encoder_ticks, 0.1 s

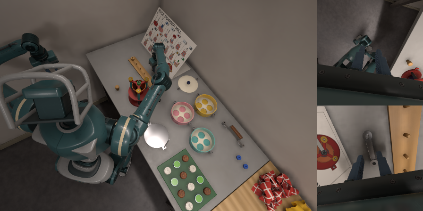R joints 101 17 -129 43 -56 75 -30, 631 -234 43, 0 0 -100, -74 67 0, 30. L joints 119 72 -86 128 117 -109 -74, 302 281 231, 0 0 -100, 71 -70 0, 25. Torso joints 303. Base. Camera -126 -336 1020, 44 2 -90, 23 -97 9
3192,2246,583,2542,1410,2896,1708,30,3404,2870,1069,3506,3384,813,1209,25,303,0,0,2048

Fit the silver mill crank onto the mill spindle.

3153,2230,613,2507,1384,2899,1702,30,3400,2872,1067,3510,3380,817,1208,25,305,0,0,2048
